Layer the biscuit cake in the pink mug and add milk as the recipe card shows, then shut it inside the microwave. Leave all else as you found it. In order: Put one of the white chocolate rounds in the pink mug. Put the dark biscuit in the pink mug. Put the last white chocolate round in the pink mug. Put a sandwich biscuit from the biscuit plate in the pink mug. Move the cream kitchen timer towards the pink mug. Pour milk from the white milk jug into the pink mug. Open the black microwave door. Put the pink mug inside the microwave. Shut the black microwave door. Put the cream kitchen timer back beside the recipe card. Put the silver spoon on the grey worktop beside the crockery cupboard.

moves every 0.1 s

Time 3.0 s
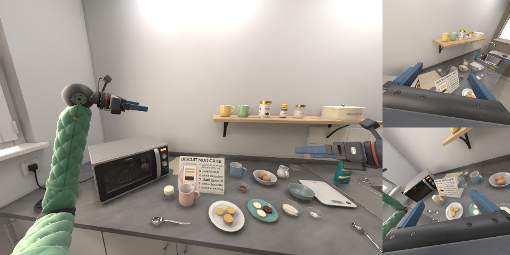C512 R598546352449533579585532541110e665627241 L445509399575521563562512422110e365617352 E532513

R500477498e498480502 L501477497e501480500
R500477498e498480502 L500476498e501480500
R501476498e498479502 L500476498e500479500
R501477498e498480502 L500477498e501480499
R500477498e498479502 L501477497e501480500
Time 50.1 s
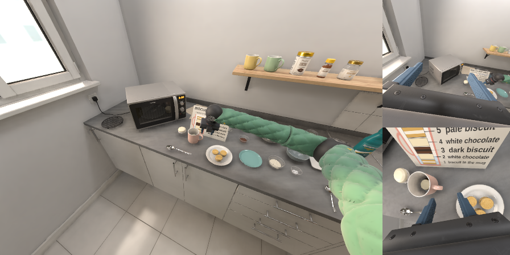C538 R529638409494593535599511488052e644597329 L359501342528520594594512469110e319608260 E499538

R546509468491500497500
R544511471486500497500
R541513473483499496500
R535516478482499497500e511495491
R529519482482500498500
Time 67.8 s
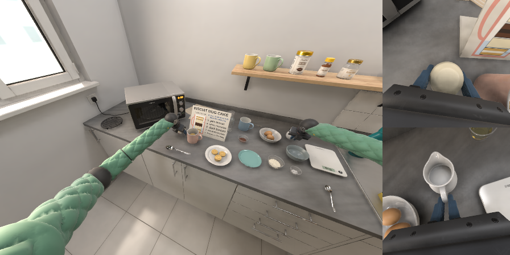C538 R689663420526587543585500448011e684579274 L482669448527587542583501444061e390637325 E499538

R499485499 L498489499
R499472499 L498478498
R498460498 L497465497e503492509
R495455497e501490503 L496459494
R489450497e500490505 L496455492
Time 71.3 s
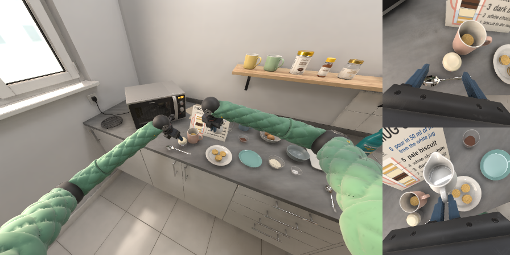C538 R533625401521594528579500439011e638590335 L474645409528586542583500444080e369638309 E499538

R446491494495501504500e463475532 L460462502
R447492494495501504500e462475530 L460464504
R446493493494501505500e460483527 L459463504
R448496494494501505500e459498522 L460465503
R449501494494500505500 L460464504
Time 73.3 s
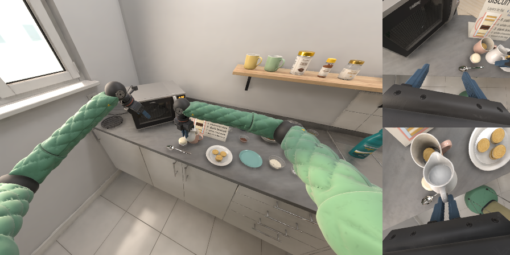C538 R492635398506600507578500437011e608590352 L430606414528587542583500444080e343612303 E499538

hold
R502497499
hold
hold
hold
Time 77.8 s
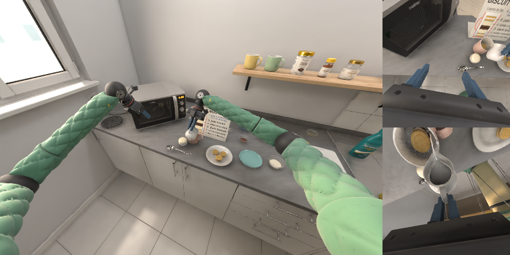C538 R499628405463581455578500437011e612602346 L430606414528587542583500444080e342612303 E499538

R498502495508500494500
R496502492512500490500
R496502492514500489500
R496502492515500488500
R496503493516500488500
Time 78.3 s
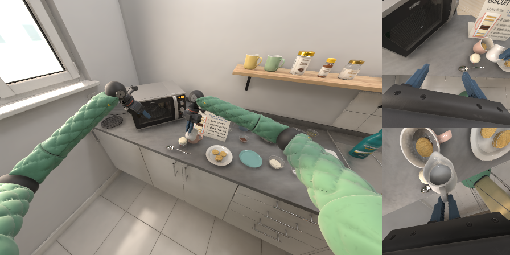C538 R496631402480595476578500437011e613597347 L430606414528587542583500444080e342612303 E499538

R495505491516500488500
R494509490516500488500
R494506490516500487500
R494503490515500488500
R496499493511500491500
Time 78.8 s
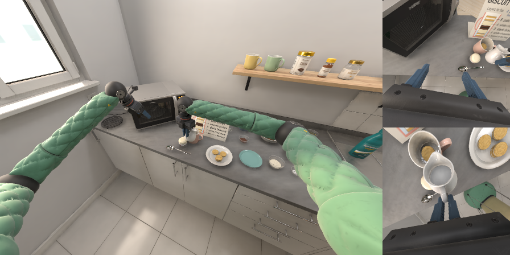C538 R493634398500600500578500437011e610591351 L430606414528587542583500444080e343612303 E499538

R499499495507500494500
hold
hold
R501498499501500500500
hold
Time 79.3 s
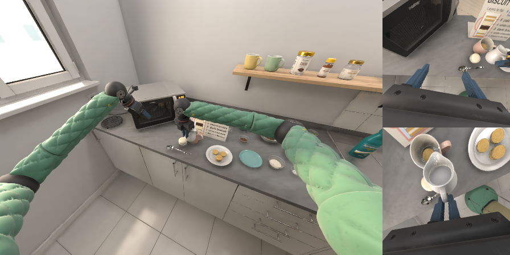C538 R493635398505600507578500437011e609590351 L430606414528587542583500444080e343612303 E499538

hold
hold
hold
hold
hold
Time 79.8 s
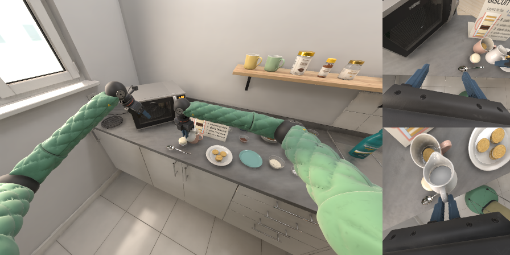C538 R493635398505600507578500437011e609590352 L430606414528587542583500444080e343612303 E499538

hold
hold
hold
hold
hold
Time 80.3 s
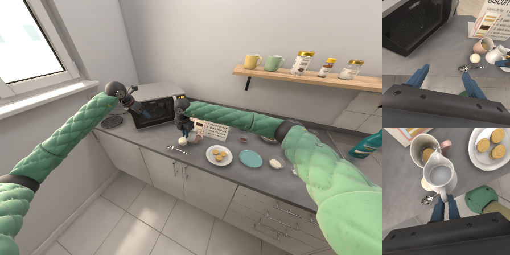C538 R493635398505600507578500437011e609590352 L430606414528587542583500444080e343612303 E499538

hold
hold
hold
hold
R503485499502499498500 L509499508501495503497e516505516
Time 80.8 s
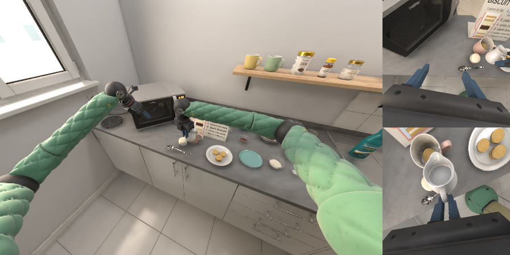C538 R493634398506600507578500437011e609590352 L430606414528587542583500445080e343612303 E499538

R508471499504499497500 L517500517502489506500e526506528
R522463500507499495500 L525500523502486508500
R537468501508500494500 L527499525502484507492
R550477502508500494500 L533495527502483505500
R555491501507499494500 L536491528502483501492
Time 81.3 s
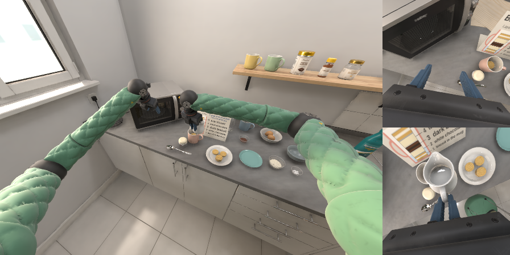C538 R506621398513597518578501438011e618580350 L441606426508587548593510466069e358613318 E499538

R558501501507499494500 L537488532502483497500
R556506502506499495500 L533490534501484493492
R554508503506499495500e539495477 L528496538501485491500
R556509504506499495500 L525503542501485490494
R554510504505499496500 L523510542501485490500
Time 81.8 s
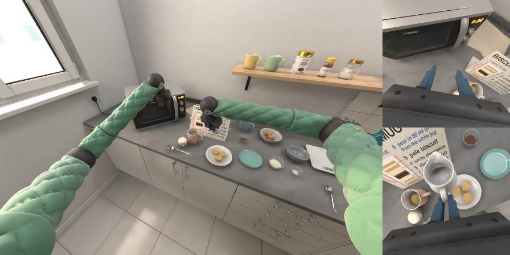C538 R537625400522593530580500440011e639576337 L458605448504586551600497497047e378613334 E499538

R555511503504499497500 L526515541501484491500e548508520
R554509503504499497500 L529517536503484494500e547505520
R555508504504500497500 L532518533504483497500e537490521
R555508505503500497500 L528518527506484501500e525476522
R554507505503499498500 L522517523506485505500e520470521
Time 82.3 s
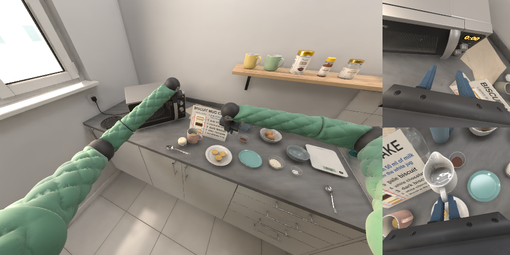C538 R565631402526590535581500441011e658575320 L473614465494583555597491525047e395610343 E499538

R554507505503499498500 L512520519506485508500e520473519
R553506505503499498500 L504519517506487509500e520476517
R553504505502499498500 L498516514505491507500e515479513
R554503506502499498500 L495513511503495505500e511482510
R554502506 L495507505e509490506
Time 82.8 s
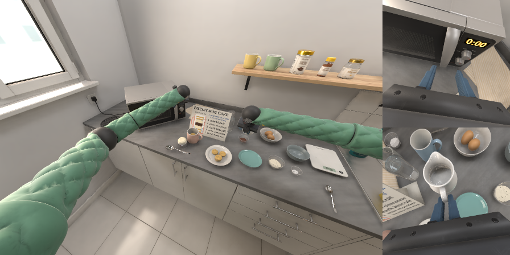C538 R593635406527588539582500443011e672572303 L474623473473576559591501541047e400598350 E499538

R554501506502500498500 Le509496504
R554499506502499499500
R555499506502499499500
R555497506
R554497506501499499500e509493483
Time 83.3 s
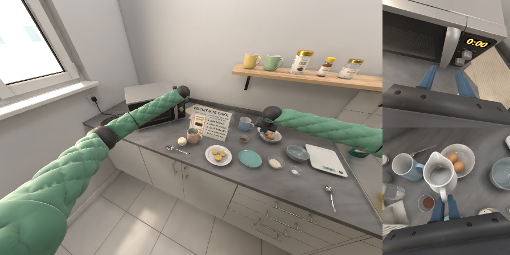C538 R619636409527587540583500444011e681569287 L474624474474577559592500540047e399597351 E499538

R555495507
R554494507501499499500
R554492507
R554492507501499499500
R553492507
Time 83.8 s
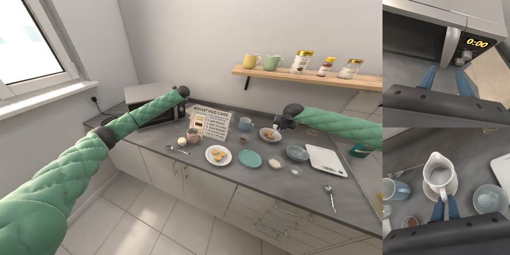C538 R651634414527587541584500445011e686566276 L473624474474577559592500540047e399597351 E499538

R553492507
R553494507501499499500e501497498
R553497507
R552503507
R549513506501500500500
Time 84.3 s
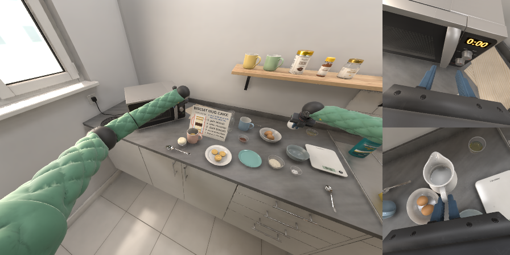C538 R679635418527587542584500446011e687564271 L473624474474577559592500540047e399597351 E499538

R538527505501499500500
R527539503
R514543501501499499500
R505539499
R499531498e492513519
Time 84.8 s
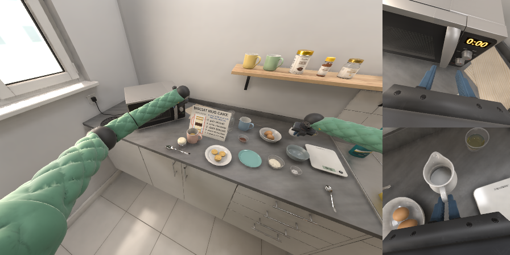C538 R689655419526587543585500448011e686569273 L473624474474577559592500540047e398597351 E499538

R498525498e492511519
R499516498
R498511498500500500520
R499505499
hold
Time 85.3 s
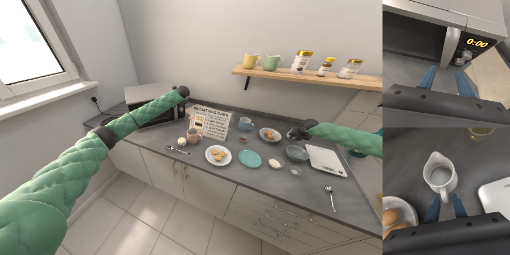C538 R689663419526587542585500448030e685572275 L473624474474577559592500540047e399597351 E499538

hold
hold
hold
hold
R498497499
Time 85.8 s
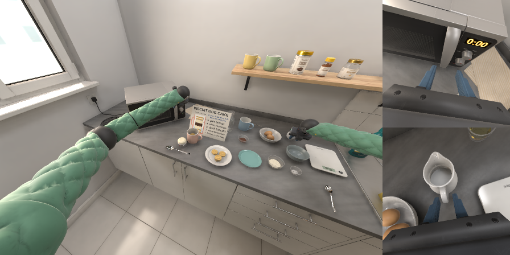C538 R689663419526587543585500448031e685572275 L473624474474577559592500540047e399597351 E499538

R497497499 L497499499
R497497500 L496499499
hold
L498498499
hold
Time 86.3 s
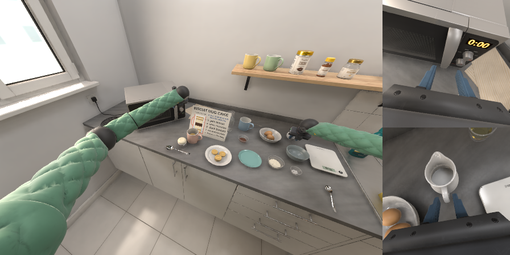C538 R689663420526587543585500448031e685572276 L472624474474577559592500540047e398597351 E499538

hold
R496486492 L496505504e510496505
R491473486 L493513510e510490507
R485461481501498499500 L491517513e512492507
R477459480501495499503 L491517514e515493507
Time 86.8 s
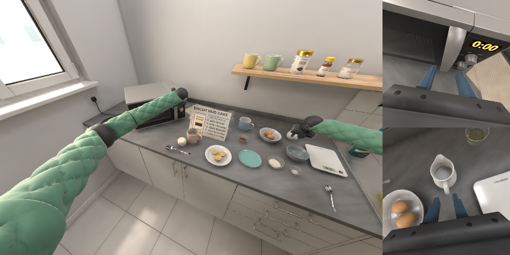C538 R685654415526586543586500448031e687568270 L470629478474577559591501540047e398594351 E499538

R463470486502490497500 L492517512e517498506
R450485495501485496500 L493512510e517501505
R443497500500483494500 L494512509e518504505
R441499502499483494500 L495511508500499500460
R441500502497484494500 L497505504500499500460
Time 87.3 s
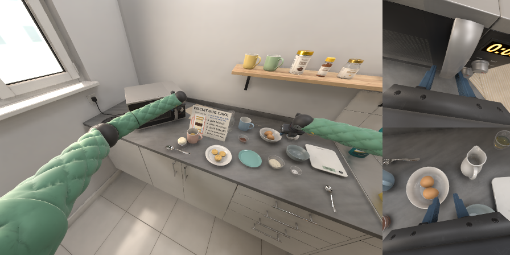C538 R661646413522584550595493471034e688566268 L468637484473577558591501541047e401594353 E499538

R442499501496485494500e490507528 L499500500500500500460
R442498500496485493500e488505532
R441496500495484493500 L499497498501500499472
R442497501495485494500
R441497501496484495503
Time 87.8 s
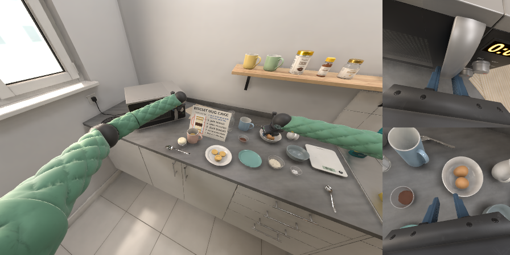C538 R629646414517586548598479502034e684569280 L467638484473577558591500541027e402594352 E499538

R442497500497484495500 L500497498500500500500
R442496500497485496500e483506534 L501497496500501500500
R441495501497485496500e481504537 L503497488500504500500
R441495500498484496500 L505497480500506500500
R441495499499484497500 L506497473500509500500
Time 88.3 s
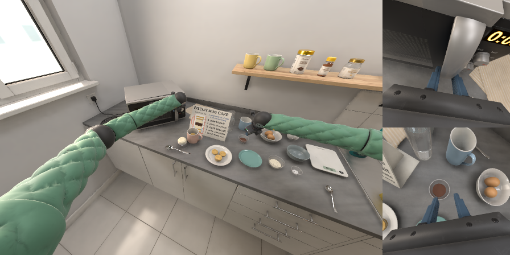C538 R599645415510587548591473530037e677570293 L469637479477577560593500536027e398595350 E499538

R442494499499485498500 L507497470500510500500
R440494499500484500500e478506533 L507497463500512500500
R440495500502484502500e479505530 L506497458500514500500
R442495500503484505500 L504497453500515500500
R442494500504483507500 L503497448500517500500
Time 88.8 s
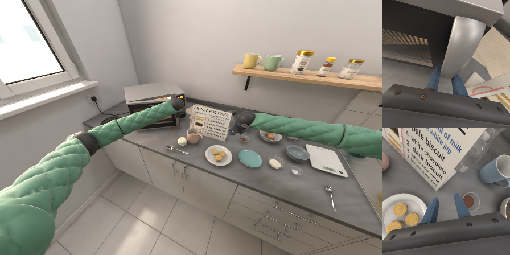C538 R569643416493586551580474554037e669573306 L473638458492577564599500512027e382598343 E499538

R447495499504484509500 L499497446500517500500
R452496498504485511500e488510513 L496497447500517500500e464501478
R456495498504486513500e490509511 L493497448500516500500e464498477
R458495499504487514500e490510510 L490497448500516500500
R461496499504488514500e490512509 L486497449500516500500
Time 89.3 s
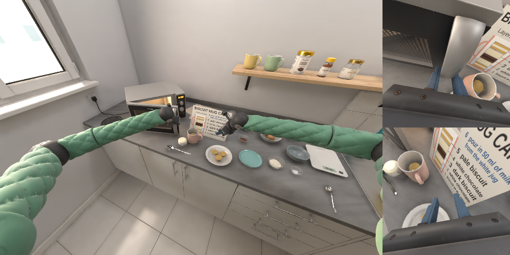C538 R548642416466579552569483570037e666577311 L472638434510577563599500484027e360598330 E499538

R463497498504488514500e490512509 L483497451500516500500
R463498497503488515500 L480497450500516500500
R465498497503488516500 L477497451500516500500
R468499497503489516500 L474497454500516500500
R472502496503490515500 L472497455500516500500e464485462
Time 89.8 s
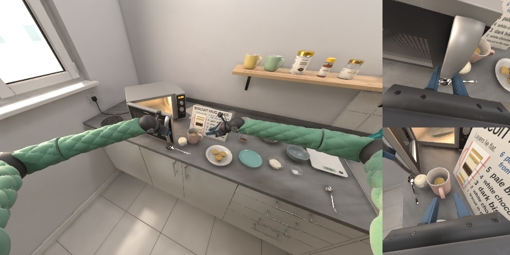C538 R530641416437563546556495583037e663583314 L462637410529576557589500455027e339594311 E499538

R480507497502493511500 L469497457500516500500e464481460
R490511498501496507500 L467498459500516500500e467478460
R496508498 L465498462500515500500
L463498463499515501500
L467498470499513501500
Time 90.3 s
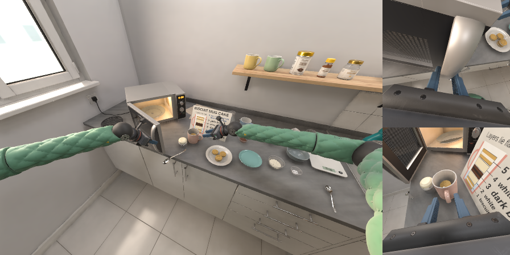C538 R524645416427554542550500587037e661586315 L444638388546577545569500428027e321583288 E499538

L474498478500509500500
R501499499 L486498488500505500500
L495498495
hold
hold
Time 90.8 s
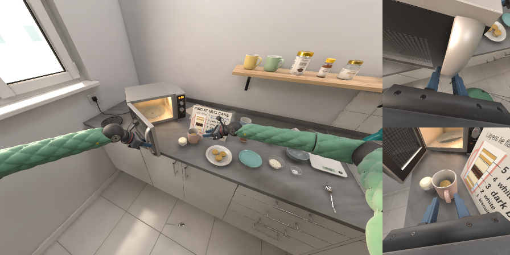C538 R524645416427555542550500587037e661587315 L438638384550576541564500423027e316579280 E499538

hold
hold
R500498497
R501498497 L501497499
R501499497 L502497499
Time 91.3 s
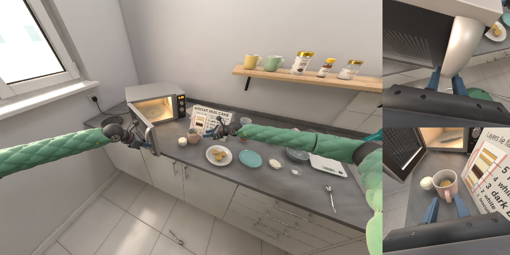C538 R525645416427555542550500587037e661587315 L438638384549576541564500423027e316579280 E499538

R501499498
hold
hold
hold
hold
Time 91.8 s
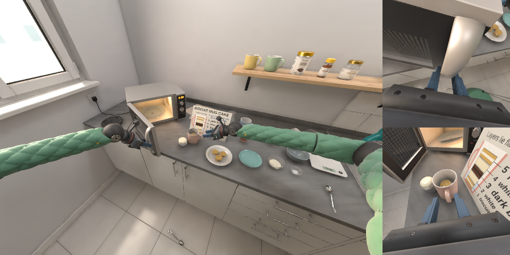C538 R525645415427555542550500587037e661587315 L439638384549577541564500423027e316579280 E499538

hold
hold
R498508500
R496518502
R493526504500499500500e484513513
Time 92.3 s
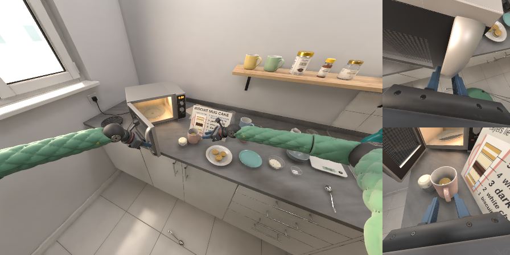C538 R523651416427555542550500587037e660589316 L439638384549577541564500423027e316579280 E499538

R491528506e482514514
R489525506e481515514
R488521505
R489514505
R490507504
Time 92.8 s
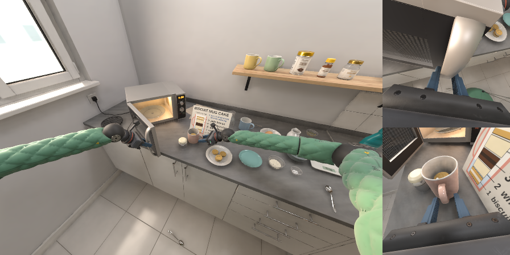C538 R517662420427555541549500587037e653594321 L439638384549577541564500423027e316579280 E499538

R495502502
R499500499
hold
R500498498500500500463
hold
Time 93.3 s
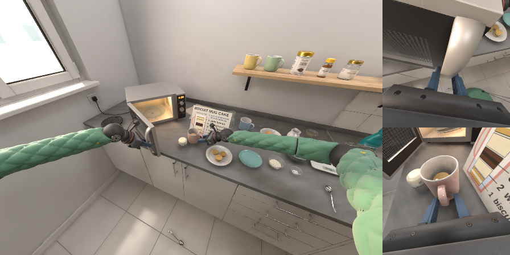C538 R517663421427555541549500587037e652595322 L439638384549577541564500423027e316579280 E499538

hold
hold
hold
hold
hold
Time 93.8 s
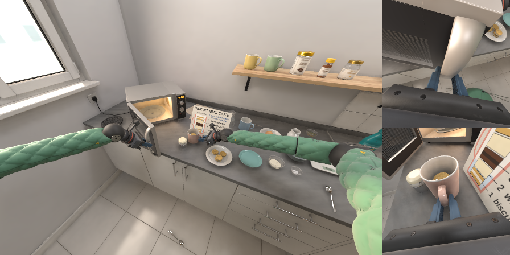C538 R516663421427555541549500587014e652595322 L439638384549577541564500423027e316579280 E499538

hold
R500488498
R500476499501501500500
R498463500501502501500
R496460500501504501500e499490505
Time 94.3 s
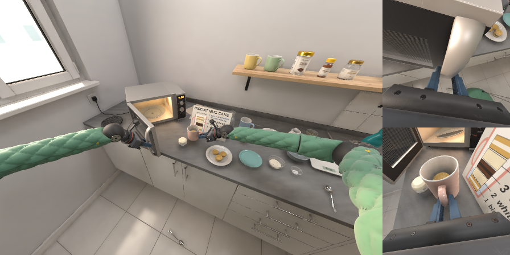C538 R516653421428555543551500586014e653593322 L439638384549577541564500423027e316579280 E499538

R491456502501505502500
R484457505501506502500
R472467510500506501500
R462479514501507501500
R456490515501507501500e459520527
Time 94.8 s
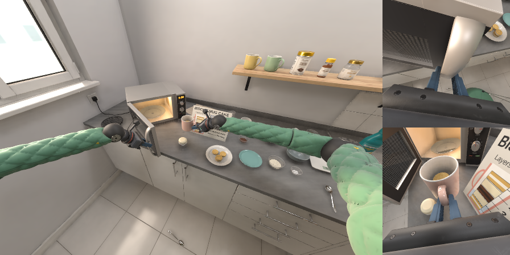C538 R503638427434555551561500579014e646594327 L439637384549577541564500423027e316579280 E499538

R456495515501506501500e456520526
R455495515501506501500e454520525
R454496515501506501500e451522523
R455496514501507501500e450521522
R454496513501507501500e448519520
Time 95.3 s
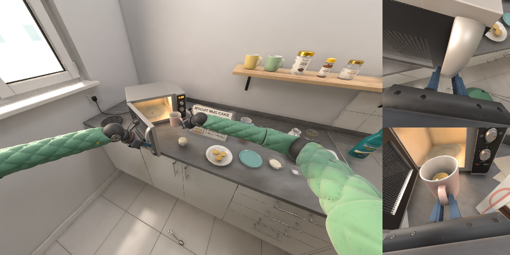C538 R482637435440555558569500572014e625603339 L439637384549577541564500423027e317579280 E499538

R455497512501507502500e447518518
R454499512501506501500e445517517
R455504511501506501500e444518515
R455508511501506501500e443518512
R458512514501507501500e443517509
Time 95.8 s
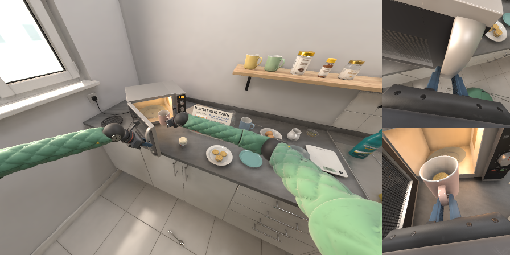C538 R457640443448555565578500562014e600612346 L439637384549577541564500423027e317579280 E499538

R460513517501507501500e442514508
R465510521501506501500
R471506524501505500500
R476502526502504500500
R480500527502503501500
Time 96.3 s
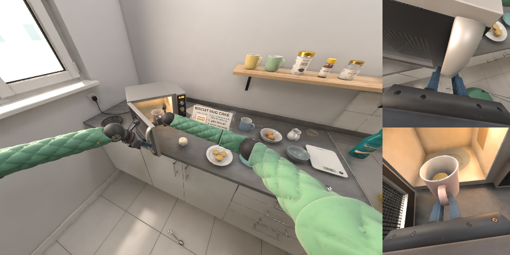C538 R441645456455555570584500554014e576615350 L440637384549577541564500423027e318579280 E499538

R483498528501503501500
R483497528501503501500
R482497527501503500500
R482499527501503500500e451486505
R482497527502503501500e449484505
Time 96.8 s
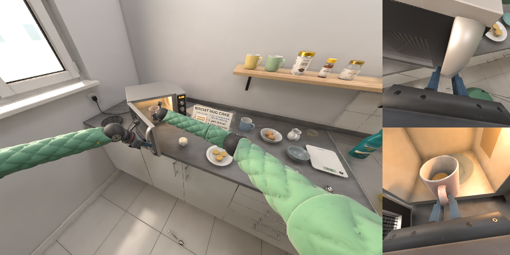C538 R431645471459555572587500549014e557610353 L440637384549577541564500423027e318579280 E499538

R484497527502503501500
R484498526501503500500
R484498526501503500500
R486500520501503500500
R491504514e449483495
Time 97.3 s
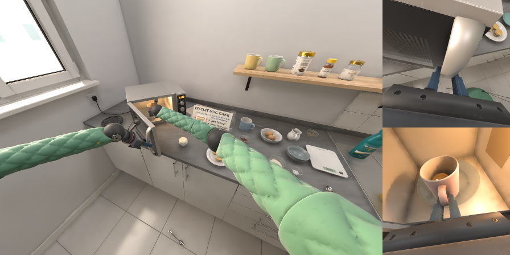C538 R423647485463556574590500544014e535602354 L440637383549577541564500423027e318579280 E499538

R497505506e464487495
R501506501502500501520e473492497
hold
R502499497501500500500
hold
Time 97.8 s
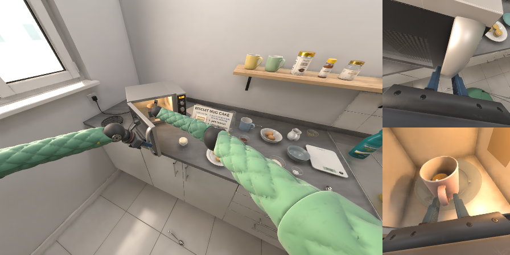C538 R422649486463554575590500544034e531599354 L440637384549577541564500423027e318579280 E499538

R501499497
hold
hold
hold
hold
